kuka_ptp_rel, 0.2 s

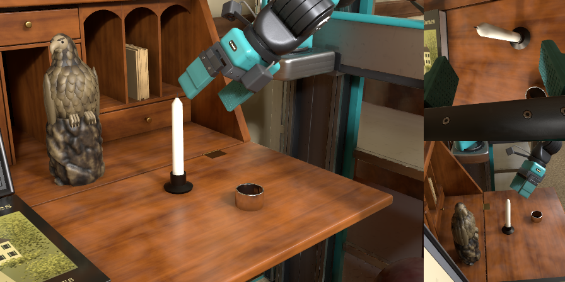R joints -54 36 116 52 32 -65, 589 79 172, 41 -58 -70, -91 -16 -39, 94. Torso joints 594. Camera 1093 670 375, -61 -71 -34, -76 65 1

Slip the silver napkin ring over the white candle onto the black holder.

PTP_REL {A1 -3.25, A2 3.22, A3 0.33, A4 1.70, A5 -2.84, A6 -3.80}
